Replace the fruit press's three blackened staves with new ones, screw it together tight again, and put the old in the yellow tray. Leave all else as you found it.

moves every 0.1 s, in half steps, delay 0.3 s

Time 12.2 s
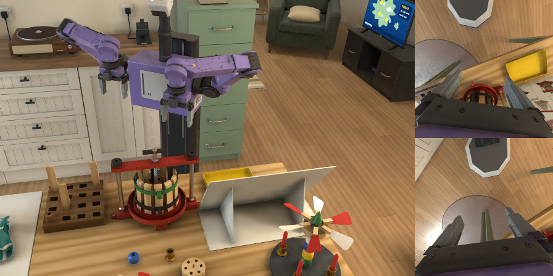C534 R407700626500600500594500466094e348649687 L479697569500600500594500466094e548654614

hold
R500496500 L500496500
R500488500e500488500 L500488500e500488500
R500476500e500476500 L500476500e500476500
R500462500e500462500 L500462500e500462500
R500452502e502454500 L500452500e500454500
R500440500e504448502 L500440500e498446502
R500440500e502448502 L500440502e498446502
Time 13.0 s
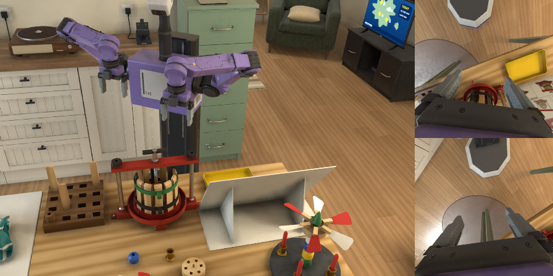C534 R407698626500600500594500466094e348648687 L479695568500600500594500466094e548652614

R500446500e502450500 L500446502e500448502
R500452502e500450500 L500452500e500452500
R500452500e500450500 L500452500e500450500
R500450500e500450500 L500450500e500450500
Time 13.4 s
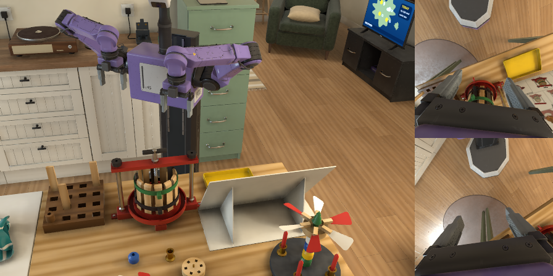C534 R407686626500600500594500466094e349636687 L479684569500600500594500466094e548640615

R500450500e500450500 L500450500e500450500
R500452500e500452500 L500452500e500452500
R500454500e500452500 L500454500e500452500
R500452500e500452500 L500454500e500452500
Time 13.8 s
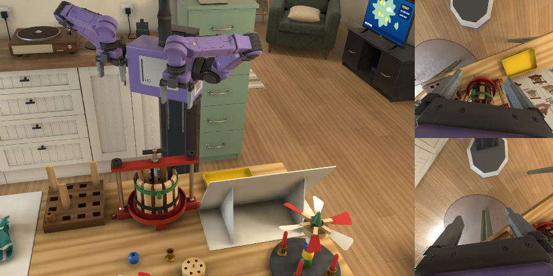C534 R407677626500600500594500466094e349627687 L479675569500600500594500466094e548631615

R500452500e500452500 L500452500e500452500
R500452500e500452500 L500452500e500454500
R500454502e500454500 L500452502e500454500
R500454502e500454500 L500454500e500454500
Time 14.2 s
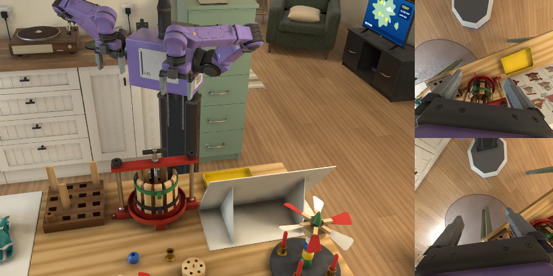C534 R407668626500600500594500466094e349618687 L479666568500600500594500466094e548622615

R500454500e500454500 L500454500e500454500
R500454500e500454498 L500456500e500454500
R500460500e498454498 L500460500e502456498
R500470500e496460496 L500468500e504460496
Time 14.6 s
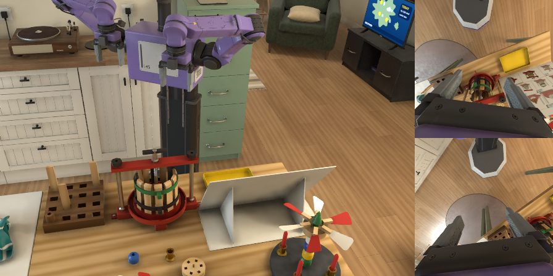C534 R406660626500600500594500466094e349610687 L479657569500600500594500466094e548614615

R500482500e496474498 L500482500e504476496
hold
hold
hold
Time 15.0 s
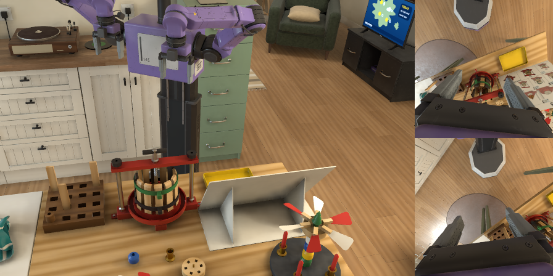C534 R407653626500600500594500466094e348602687 L479650569500600500594500466094e548606614

hold
hold
B503500504
B509500514
R500500498 B519500528
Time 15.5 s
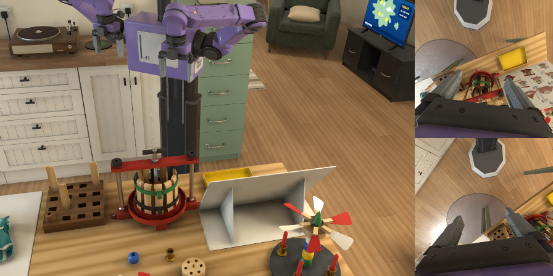C534 R407653626500600500594500466094e348602687 L479650568500600500594500466094e548607614

L503502494 B529501543
R503502490 B537502555
B543503565
R505500494 B548503571
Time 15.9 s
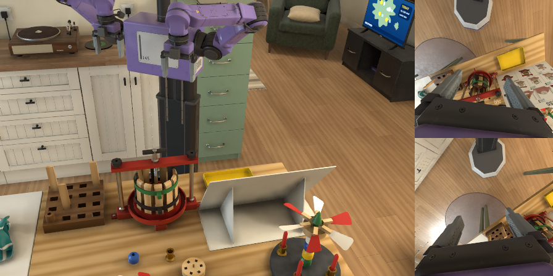C534 R408652620500600499596500471094e347602672 L483650566500600499596500471094e552606614

B552504575
B553504577
L502500500 B552504576
B549503571
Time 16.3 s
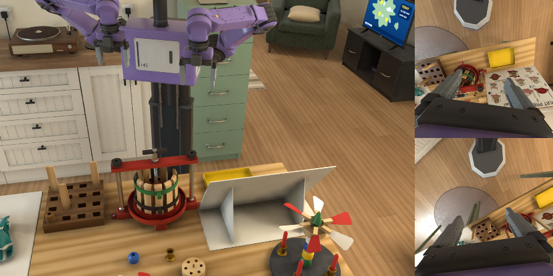C534 R420652592500600500599500490094e350602631 L504650553500600500599500490094e562607615

B545503565
B538502556
B530502545
R497498506 B521501531
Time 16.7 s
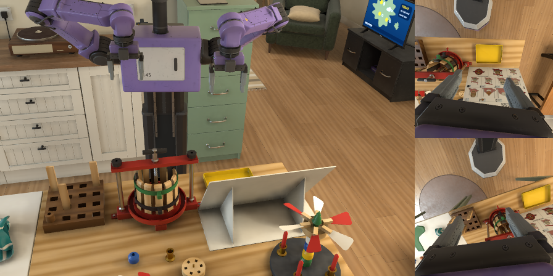C534 R436653567500600500600500509094e358602598 L526650545500600500600500509094e570607617

L496496504 B512501517
hold
R493498505 L494496503
hold
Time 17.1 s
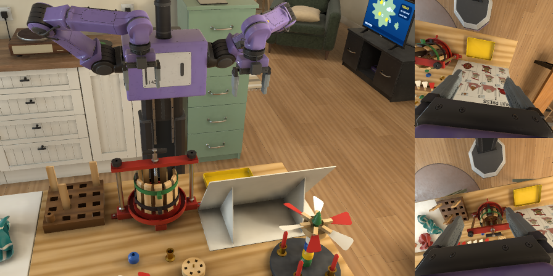C534 R451653552500600500597500522094e369602572 L543651543500600500597500523094e576607619

hold
hold
hold
hold
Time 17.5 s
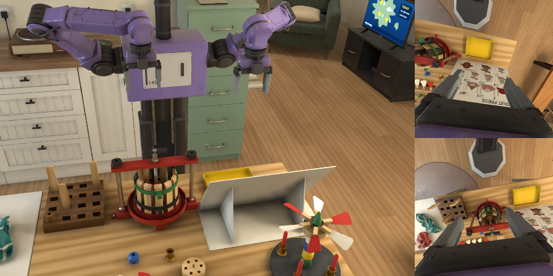C534 R451652552500600500597500523094e369602570 L543650543500600500597500523094e576606619

hold
hold
R487518467500508500492 L479512488500542500495 B500500500
R475538429500516500481 L458526476500586500489
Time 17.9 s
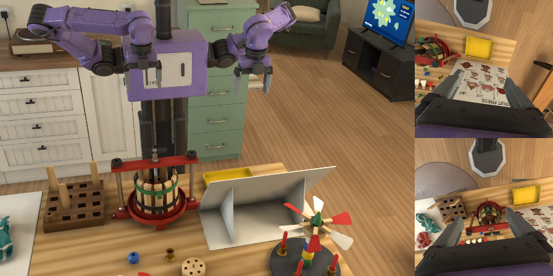C534 R451652551500600500597500523094e369602570 L543650543500600500597500523094e576606619

R462558394500524500500e483540470 L443536464500618500500e500534438
R456566379500526500489e485544466 L437538462500622500495e498540436
R452572375500528500500e490546463 L437538464500624500500e494542433
R454574375498528500490e494544463 L439538468500624500495e488540435
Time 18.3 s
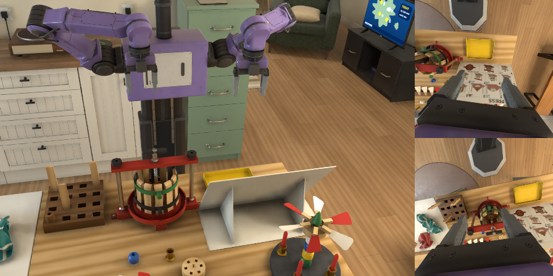C534 R449656544500600500599500517075e368606567 L539653541500600500600500491083e576609613

R456576379498528500500e500542464 L443538470500624500500e486542434
R455578381498528500493e505542464 L441538468500622502494e482546436
R460576392498526500500e509538467 L441538466500622502500e478548438
R467572410498520500500e511536469 L439538464500624500495e474552437
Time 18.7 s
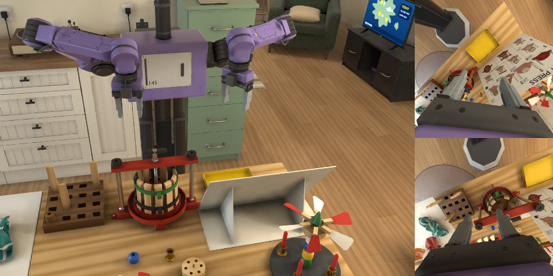C534 R441668524500600501600500502054e366612562 L529659534500600500571500429073e575615604

R478562442498512500500e508528477 L441540466500624500500e472554439
R489550471498506500500e504522484 L441540468500624500495e468558441
R497530490e501514492 L441540470500622502500e465560444
L441540468498622502494e461564448
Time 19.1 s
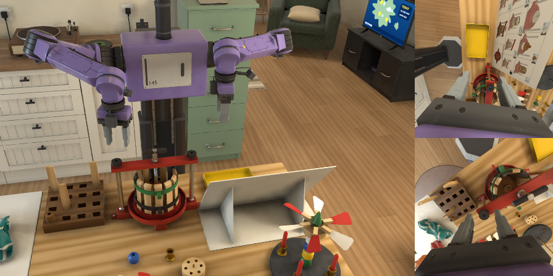C534 R434682505500600501599500486047e368619556 L518666528500600501500501400062e571623592

R500502500 L441544468498622502500e455566449
L441546466498622502496e449570451
L443550468500618500500e448570459
L449552471500610500500e451570467
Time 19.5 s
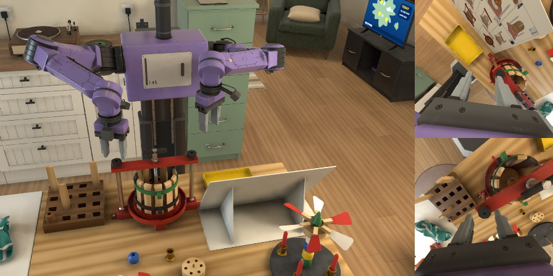C534 R433689501500600500599500483047e368622554 L506674521500600501423500437051e562637579

L462552480498578500500e462560476
L479546488498546500500
L492530495
hold
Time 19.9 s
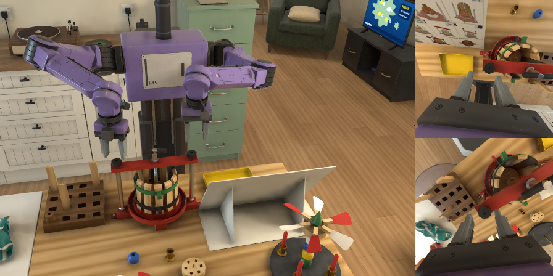C534 R433689500500600500599500483047e368622554 L495684515500600501400500504047e553650572

hold
hold
hold
hold
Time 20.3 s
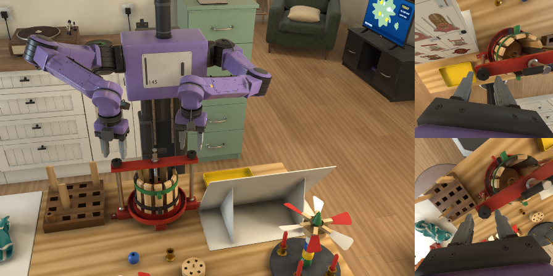C534 R433689501500600500599500483047e368622554 L494689514500600500401500517047e552653571

hold
R502518500 L502518500500500502500
R504536500500502502500 L504538500
R502548500 L504550500
R502544498e501520492 L502546500
R500528500 L500528500500502500500
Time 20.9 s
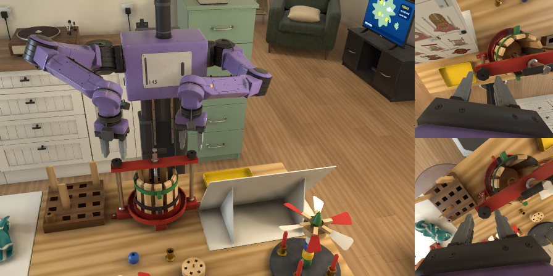C534 R433690501500600500599500483047e369623553 L494690514500600500401500517047e553655572

R500512502
hold
hold
hold
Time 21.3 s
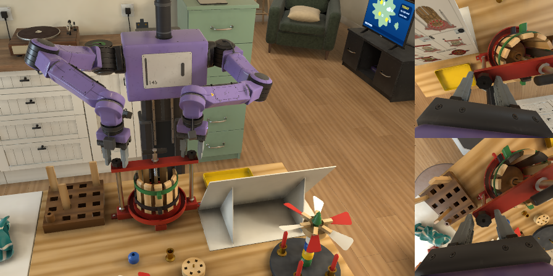C534 R433697500499600500598501482047e369625552 L494698514500600500402500517047e553659572

R500500498500500500460 L502502500500500500460
R500500498500500500460 L500500500500500500460
R500500500500500500460 L500500500500500500469
R500500500500500500490
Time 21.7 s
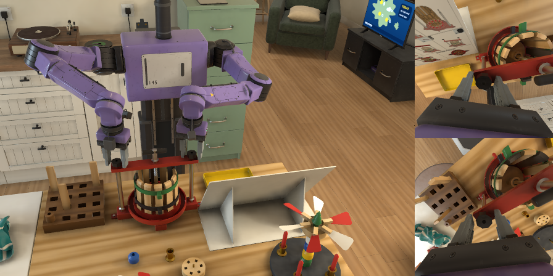C534 R433697501499600500598500482047e369625552 L494697514500600500402500518047e553659572

R500500500500492500490 L500500500500492500500
R500500500500454500490 L500500500500454500500e502492500
R500500500500412500500 L500500500500412500500
R500500500500382500500e488528495 L500500500500382500500e508468501
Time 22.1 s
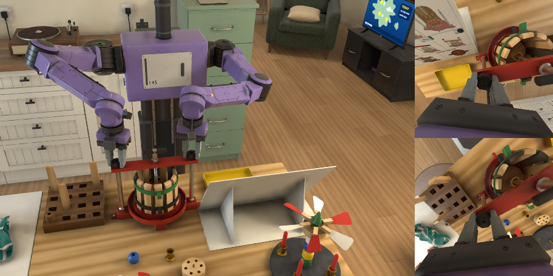C534 R433697500499600500598500482030e369625552 L494697514500600500402500518031e553659572

R500500500500374500500 L500500500500374500500
R502500500500372500500e488534495 L500500500500372500500e506464503
R502500500500372500500 L500500500500372500500
R502500500500374500500 L500500500500372500500e504464504
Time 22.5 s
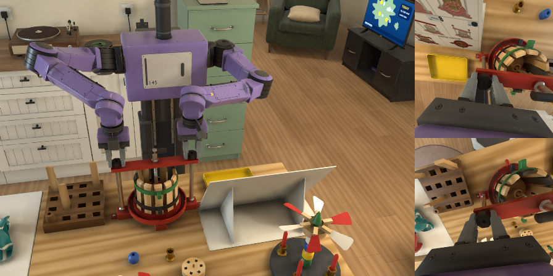C534 R433697500500600500593500536030e367629551 L494697514500600500407500464031e554653572

R502500500500374500500e492530495 L500500500500374500500
R502500500500374500500 L500500500500374500500
R502500500500372500500 L500500500500374500500e496460504
R502500502500372500500 L500500500500372500500
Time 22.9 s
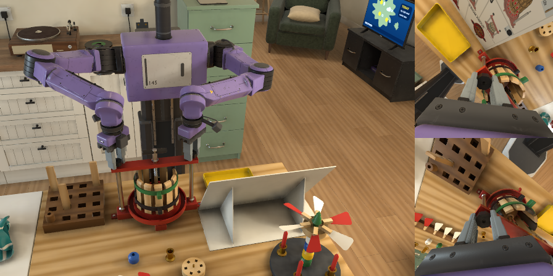C534 R433697500500600500538500592030e366635550 L494697514500600500462500407031e554646573

R502500502500372500500e494528495 L500500500500372500500e493464505
R502500502500372500500 L500500500500372500500
R502500502500372500500 L502500500500372500500e491464505
R502500502500372500500 L502500500500374500500
